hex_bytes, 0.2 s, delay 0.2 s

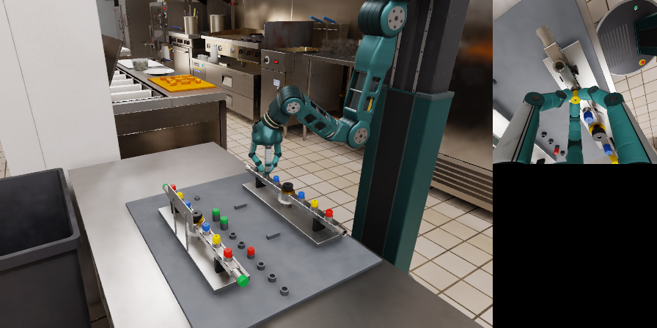R 64 464 996, 0 100 0, 90 0 -43, 10, tips 0 -12 150, 12 7 150, -12 7 151. Base. Camera 571, 0 41 91, 100 0 0

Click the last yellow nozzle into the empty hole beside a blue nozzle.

7FD7FD808800800800C16800800800800800800800800800800800800
